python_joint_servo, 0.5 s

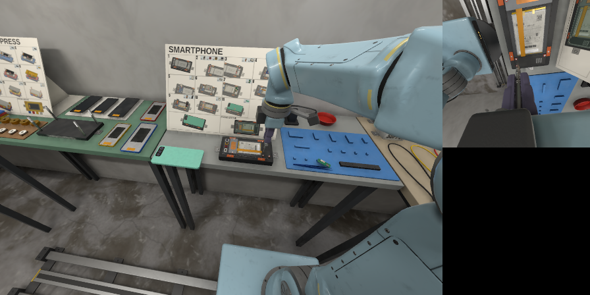R joints -11 -2 8 109 -25 87 -101, 385 113 105, 0 0 -100, 100 7 0, 7. Torso joints 258. Base. Head 8 46. Camera 20 196 427, 69 10 -72, 14 -99 0
arm.servo_j([-0.183, -0.036, 0.143, 1.907, -0.431, 1.514, -1.762])
arm.gripper.move(0.007)
torso.move(0.258)
base.move(0.000, 0.000, 0.000)
head.move(0.141, 0.802)

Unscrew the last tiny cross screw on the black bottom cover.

arm.servo_j([-0.147, -0.051, 0.158, 1.919, -0.434, 1.508, -0.794])
arm.gripper.move(0.000)
